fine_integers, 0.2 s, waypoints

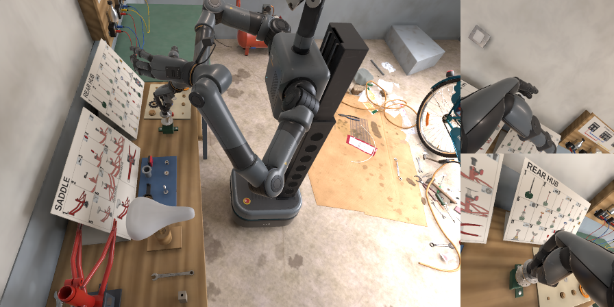R 583 10 946, 1 7 -100, 86 -51 -2, 4, tips 14 37 122, 23 43 119, 6 72 126, -13 55 121. L 548 171 1320, 39 -91 -16, -92 -38 -8, 96, tips 17 13 122, 29 -106 123, 6 -107 125, -18 -107 121. Base. Camera 404 876 1754, -9 -60 -79, -100 6 7
58272,1028,94609,-26837,-15263,-709,415,1363,3683,12223,2320,4277,11930,560,7218,12567,-1332,5539,12080,54782,17078,132032,16086,-11655,14510,9600,1685,1264,12196,2906,-10598,12349,560,-10691,12459,-1799,-10702,12099,0,0,0

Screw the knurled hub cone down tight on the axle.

58511,432,94576,-28123,-13038,-717,0,2103,6737,10767,2324,3817,11668,560,5416,11961,-1333,5443,12080,54810,16893,132047,16097,-11671,14501,9600,1683,1261,12196,2905,-10594,12350,560,-10686,12460,-1800,-10705,12098,-4,0,6
